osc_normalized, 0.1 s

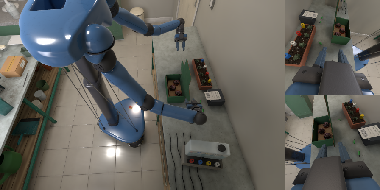R 573 -217 191, 4 82 -57, 100 -5 0, 40. L 593 276 212, -3 -82 -57, -100 4 0, 40. Base. Camera 250 -732 1161, -1 52 -85, 100 -5 -4

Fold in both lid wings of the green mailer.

[0.008, 0.055, -0.042, -0.001, 0.000, 0.007, 0.88, 0.004, -0.089, -0.013, 0.000, 0.000, 0.000, 0.15, 0.000, 0.002, 0.001]
